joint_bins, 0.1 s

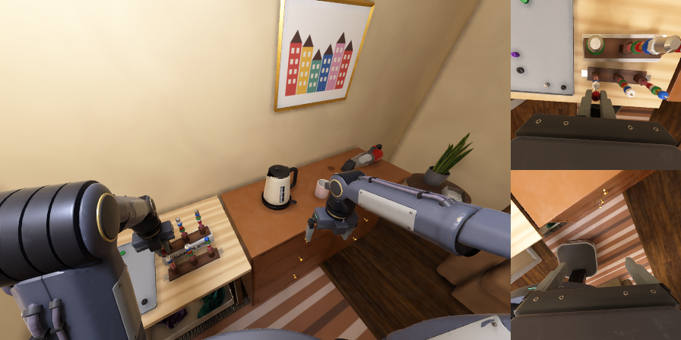R joints 7 4 11 112 -23 67 14, 364 -254 1063, 0 0 -100, 0 -100 0, 110. L joints -39 29 -64 112 9 47 -2, 394 306 970, 0 0 -100, 41 -91 0, 15. Torso joints 533. Base. Camera 59 -5 1568, 80 -4 -60, -5 -100 0

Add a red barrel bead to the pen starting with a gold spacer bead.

128 128 128 128 128 128 128 255 129 129 129 128 129 127 128 0 128 128 128 128
